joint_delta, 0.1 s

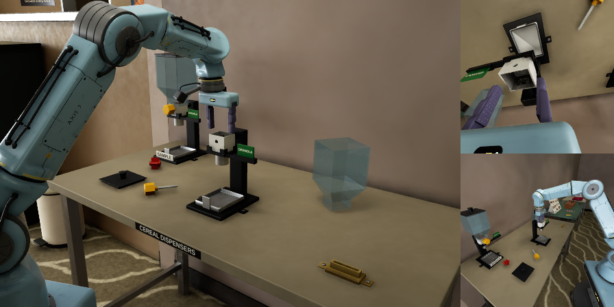R joints 44 32 30 76 -43 90 -14, 560 -245 946, 1 -2 -100, 43 90 -1, 61. Torso joints 341. Base. Camera -435 -568 1202, 92 25 -31, 27 -96 0

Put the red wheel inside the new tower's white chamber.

R457495482484488507580500 B500500500
